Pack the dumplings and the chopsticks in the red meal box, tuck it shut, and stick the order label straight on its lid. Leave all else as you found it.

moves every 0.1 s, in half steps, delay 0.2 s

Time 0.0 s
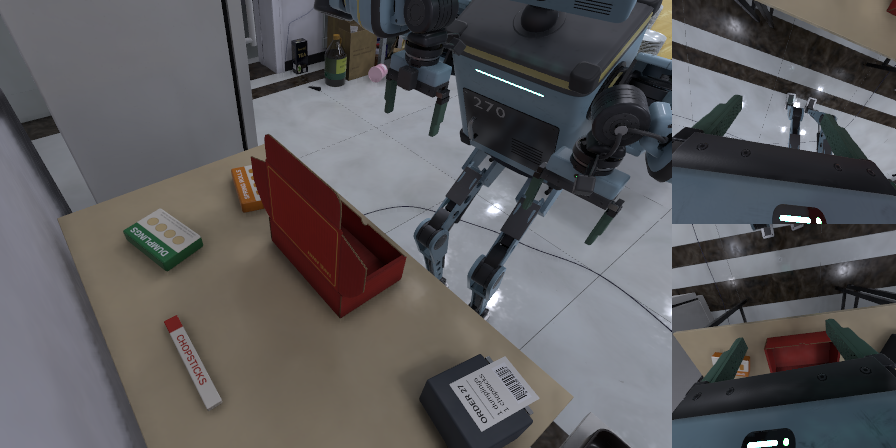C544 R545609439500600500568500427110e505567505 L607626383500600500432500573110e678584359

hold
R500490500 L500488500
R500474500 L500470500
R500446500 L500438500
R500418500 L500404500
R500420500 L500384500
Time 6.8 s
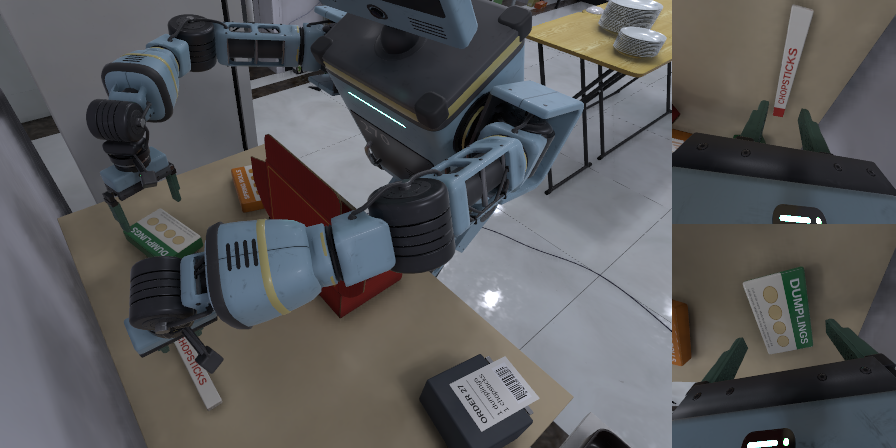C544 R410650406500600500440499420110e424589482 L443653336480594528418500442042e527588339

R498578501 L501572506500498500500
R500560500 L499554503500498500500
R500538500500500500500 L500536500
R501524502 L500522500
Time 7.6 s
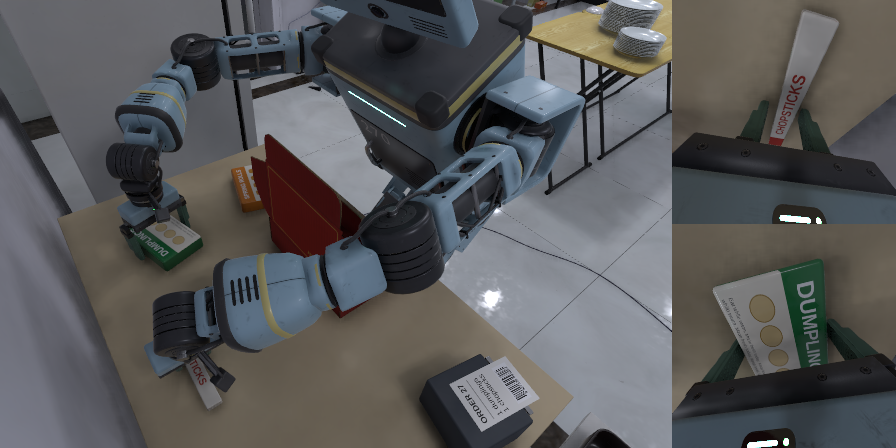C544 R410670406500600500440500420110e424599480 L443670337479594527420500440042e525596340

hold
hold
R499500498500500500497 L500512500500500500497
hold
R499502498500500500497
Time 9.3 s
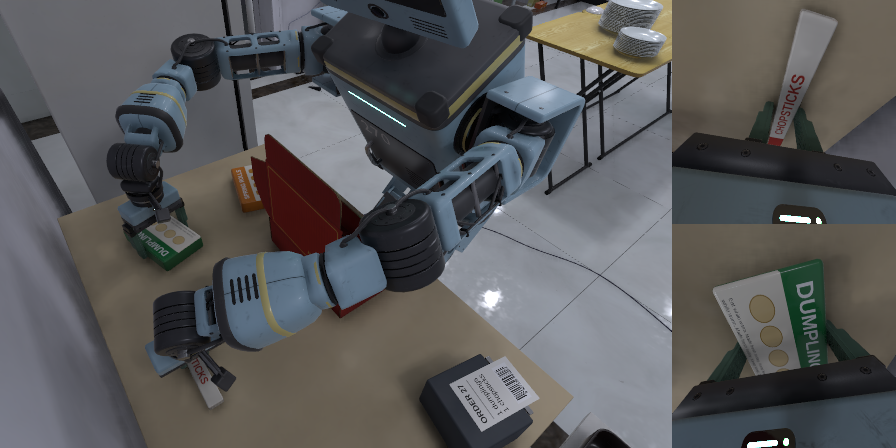C544 R410670406500600500440499420099e424598481 L443670338480594528420501440030e525596340

L496512497498500501497
hold
L496512497501500502497
hold
L498512496498500501497
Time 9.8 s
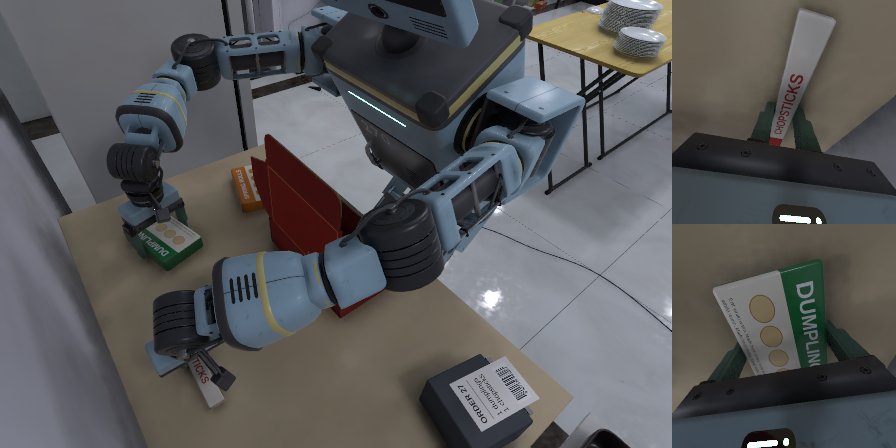C544 R410670406500600500440499420099e424598481 L443670338480594527420501440026e525597340

hold
hold
hold
hold
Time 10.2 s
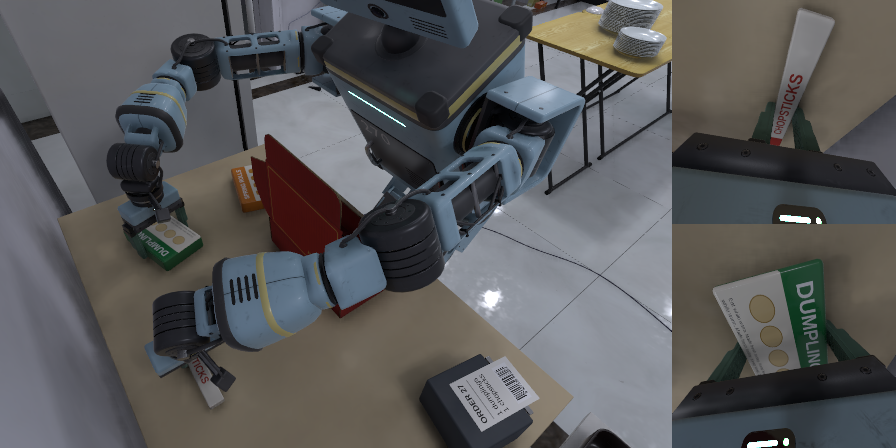C544 R410670406500600500440499420099e424598481 L443670337480594528420500440025e525596340

hold
hold
R496502497
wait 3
R499490498 L498500496
R499472498 L498482496
R499440498 L499446498
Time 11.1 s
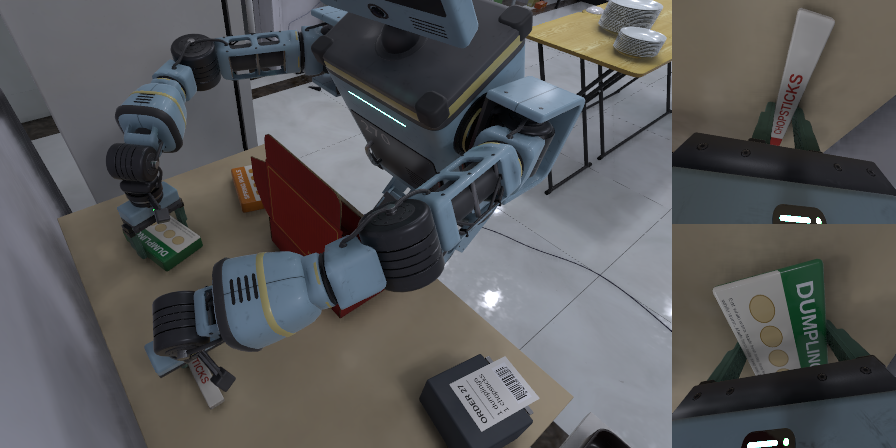C544 R410669406500600500440500420099e424598480 L443670337480594528420500440025e525596340

R502412499 L500414500
R502390499 L500392500e508436498
R500382500e504438505 L500382500e511434504
R500376500 L500378500e508436507
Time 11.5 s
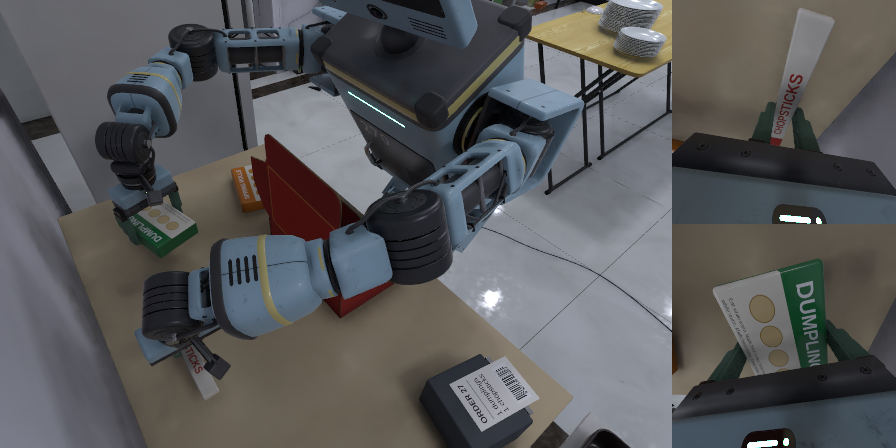C544 R410652405500600500440500420099e424590482 L443654337479594527420500440025e527587338

R500370500 L500386500
R500372500 L501414502
R499372498 L500446500
R501370497 L500476500
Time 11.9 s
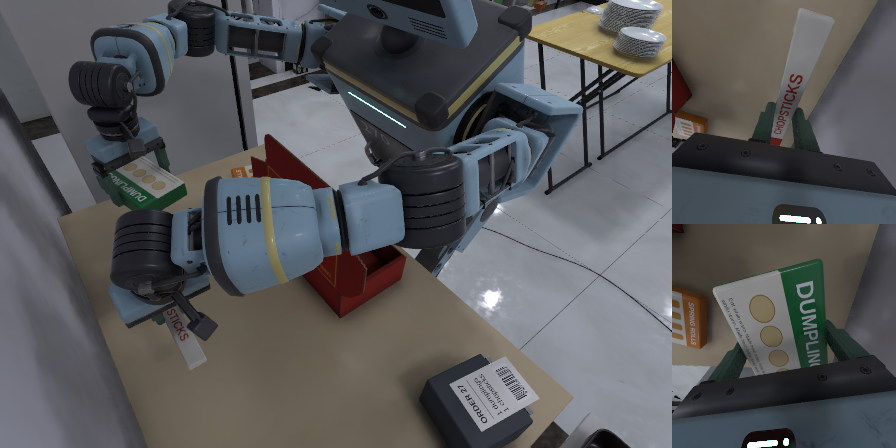C544 R410625406499600500440500420099e426577481 L443630337479594527420500440025e528575340

R502370499 L500492500
R502374499499500498500
R500384500e535444470
R500414500e531456477
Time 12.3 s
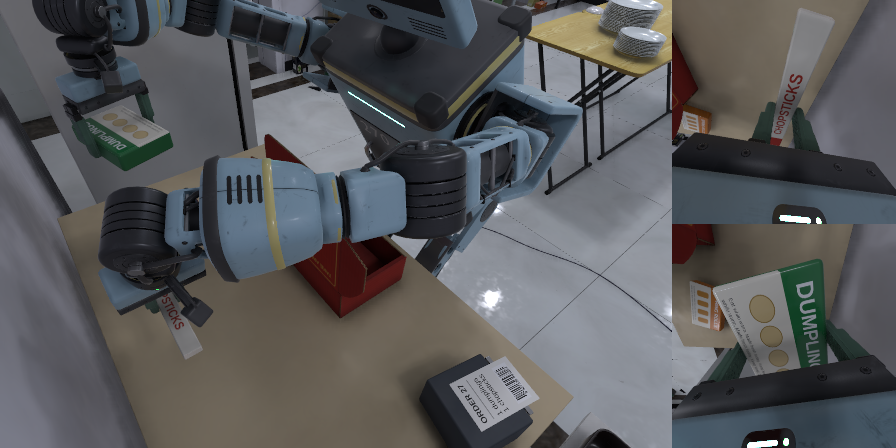C544 R410597406500600500440500420099e432565477 L443626337480594527420500441025e528574341

R500446500
R498476501
hold
hold
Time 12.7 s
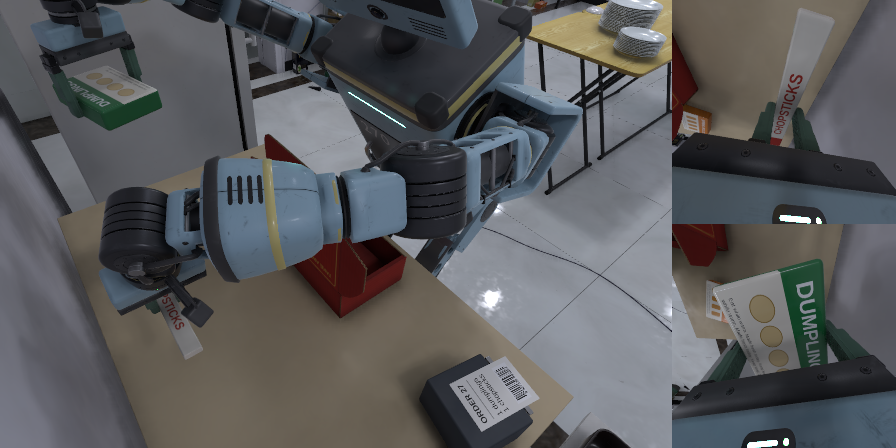C544 R410583406500600500440500420099e436558472 L443626337480594527420500441025e528574341

hold
hold
R500498500
R503498501
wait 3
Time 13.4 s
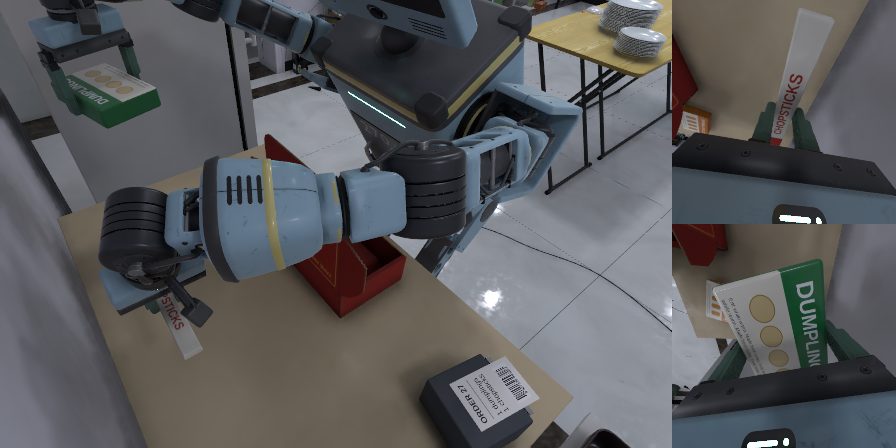C544 R410584406500600500440500420099e436558473 L443626337480594527420500441025e528574341

R500498500 B496500500
B485500500
B469499501
B455498502
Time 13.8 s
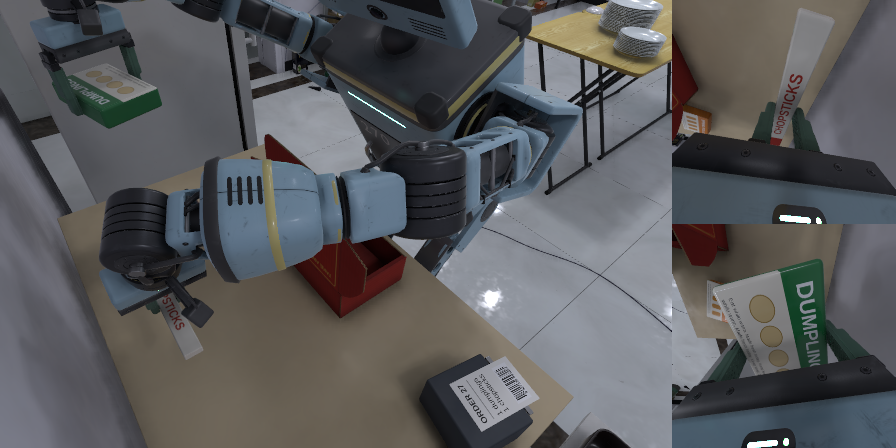C544 R411584407501600500440501420099e438558474 L444627338480594527420500441025e530574342

B447498502
B445498501
B449498501
B458498501
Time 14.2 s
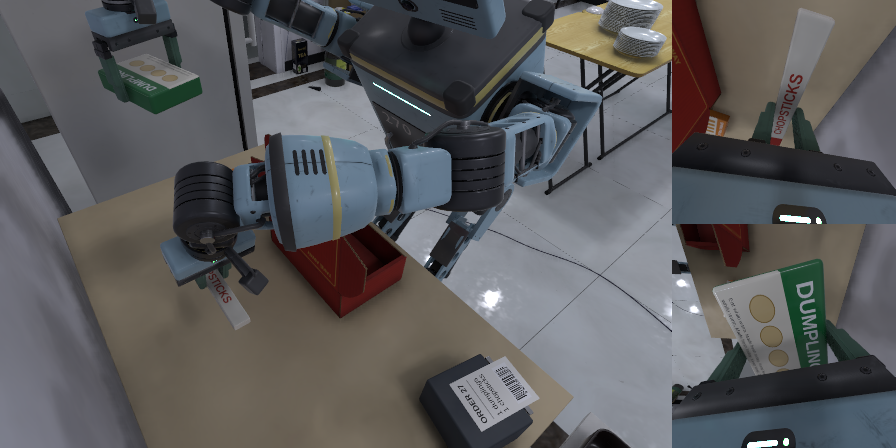C544 R430583421500600500440500420099e455558487 L462626352479594527420500440025e547574356

B471499501
B487500500
hold
hold
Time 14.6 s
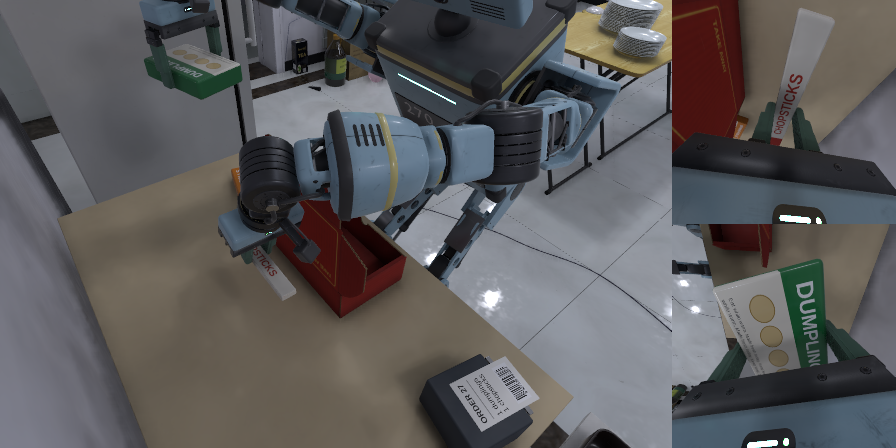C544 R441583430500600500441500420099e465558496 L473626361479594527420499440025e558574365

hold
hold
hold
hold
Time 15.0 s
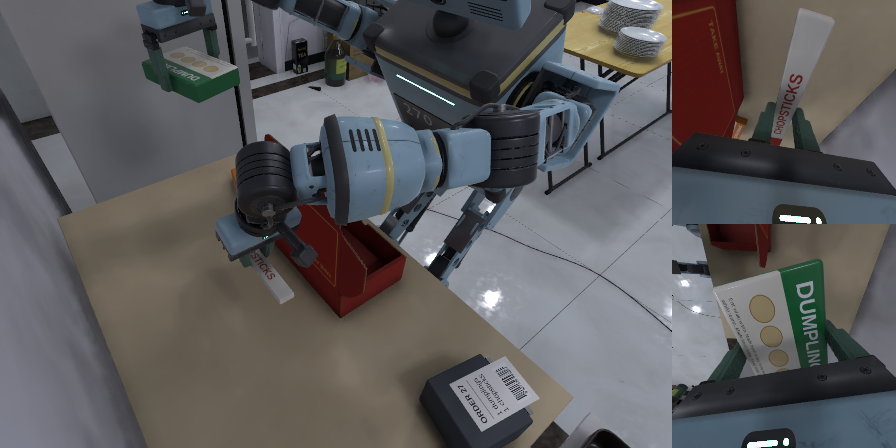C544 R439583429500600500440500420099e465558496 L472627360479594527420500440025e558574364

hold
R510502502502498499500
R524506509504496500500
R544512514510492502500
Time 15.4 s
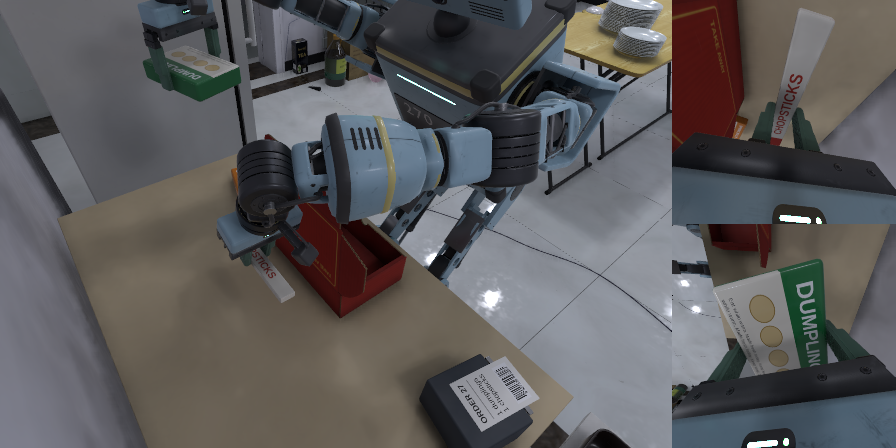C544 R440584429500600501441501419099e465558496 L472627360479594527420500440025e558574364

R562518519512488503500
R584526523514486502500e498486528
R597536523516486501500e502482523
R600546515513490499500e500494513
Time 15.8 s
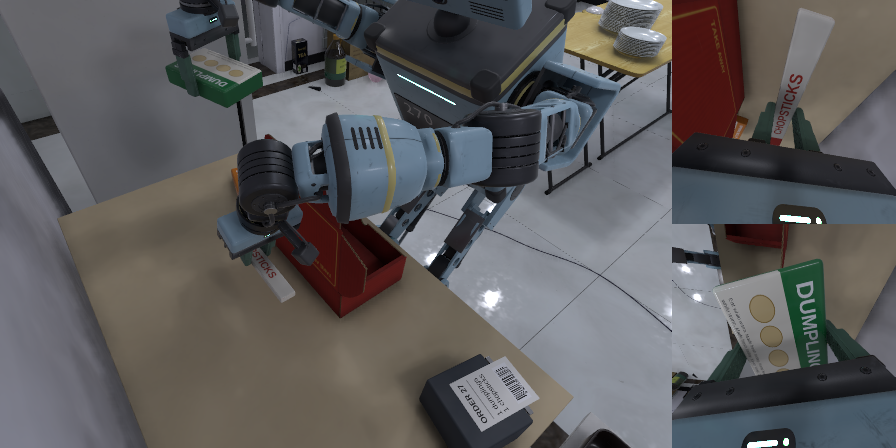C544 R453588433498600509448507415099e463557501 L472627360479594527420500440025e558574364

R597558503e496506500
R588570485498506496500e494516492
R582578472492514497500e493522486
R580584464488518497500
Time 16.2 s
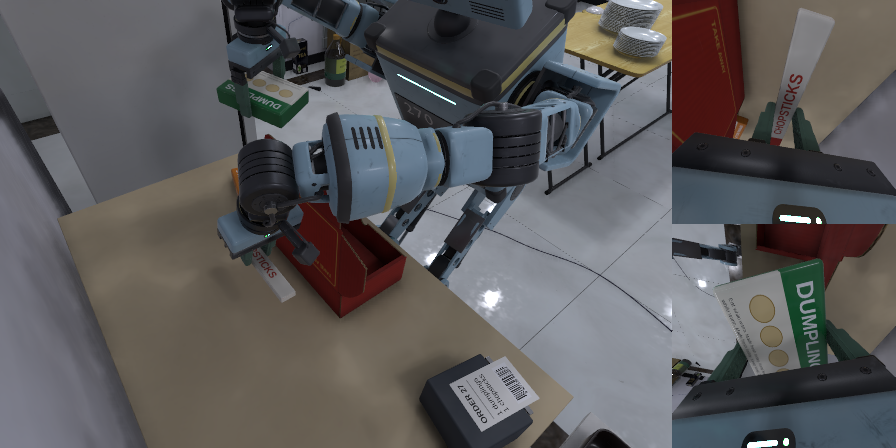C544 R474601434498599514450511414099e463558502 L472626360479594527420500440025e558574364

R577586462487520495500
R575588458484520494500
R574586454485520496500
R563580446488520497500
